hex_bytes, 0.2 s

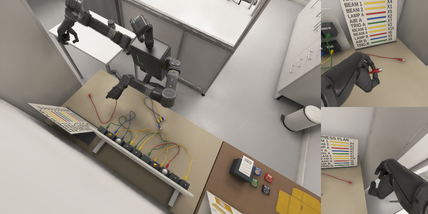R -482 703 745, 11 96 -25, -91 0 -42, 13, tips 17 27 106, 17 66 108, 6 44 74, -10 40 66, -21 39 59. L -290 1003 582, -45 84 30, 49 -5 87, 2, tips 18 -34 106, 19 -57 108, 6 -45 63, -10 -43 56, -22 -42 51. Base. Camera 1105, 8 89 44, 100 -9 0

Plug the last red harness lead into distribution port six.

800800800800800800DE980080080080080080080080080080080080080080080067E8096AE8CA80765AFED8017FF80C800800800800800800800800800800800800800800800
